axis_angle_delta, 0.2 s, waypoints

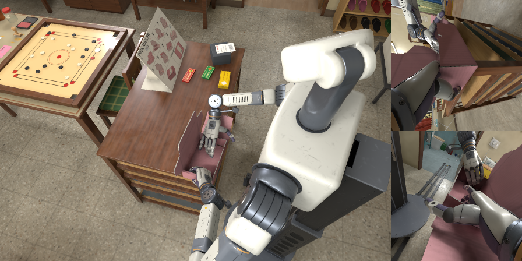R 371 -134 829, -25 13 -96, -12 98 17, 88, tips 95 27 89, 26 143 97, 4 116 127, -12 108 122, -40 125 82. L 375 80 842, 66 9 -74, -21 97 -7, 4, tips 12 -38 123, 21 -56 124, 4 -58 124, -12 -60 120, -28 -60 109. Base. Camera 83 432 1965, 32 -44 -84, -86 -50 -7

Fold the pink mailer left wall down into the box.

right position: 0.2 0.0 -0.2; rotation: -0.92 0.18 -0.36 0.4; gripper: 8.7; thumb: 0.0 0.0 0.0; index: 0.0 0.0 0.0; middle: 0.0 -0.1 0.1; ring: -0.1 -0.1 0.0; little: 0.0 0.1 -0.2
left position: -0.1 0.2 -0.2; rotation: 0.34 -0.94 -0.01 2.5; gripper: 0.0; thumb: 0.5 -1.4 -0.5; index: 0.0 0.5 -0.2; middle: 0.0 0.1 -0.1; ring: 0.0 0.0 0.0; little: 0.1 0.2 0.0
base: 0.0 0.0 0.0
